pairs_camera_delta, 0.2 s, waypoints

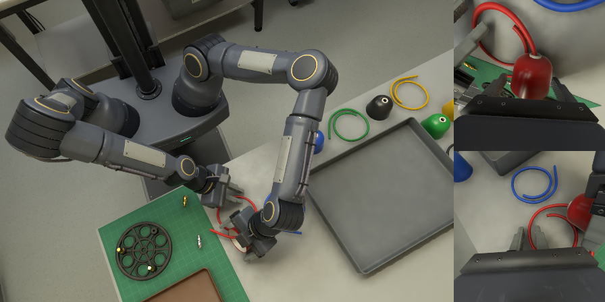R 34 130 930, 69 36 63, -13 91 -39, 22. L 24 242 864, -44 47 76, 60 78 -14, 95. Camera 1773, -7 -40 -91

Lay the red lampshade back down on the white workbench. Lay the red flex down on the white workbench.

R: position x=-10 y=-13 z=-28 rotation rx=-0.1 ry=+0.1 rz=-0.1 | L: position x=+4 y=-14 z=-30 rotation rx=-0.1 ry=+0.0 rz=+0.0
